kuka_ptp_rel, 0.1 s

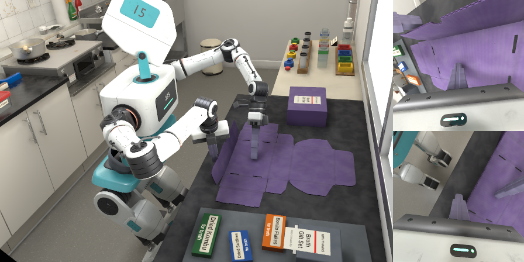R joints 103 49 -90 124 -72 78 -36, 353 -108 48, -1 27 -96, 94 34 9, 0. L joints 108 25 -112 91 124 -49 52, 488 -25 16, 2 -51 -86, 1 86 -51, 0. Torso joints 198. Base. Camera 674 -1188 832, -29 81 -51, 95 29 -8

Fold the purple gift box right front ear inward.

R: PTP_REL {A1 0.34, A2 2.38, A3 -1.29, A4 0.52, A5 -1.48, A6 1.13, A7 -10.08}
R: GRIP(0.5)
L: PTP_REL {A1 -0.06, A2 -0.01, A3 -0.05, A4 0.03, A5 -0.06, A6 0.10, A7 0.01}
L: GRIP(0.1)
SET_torso({t1 0.9})
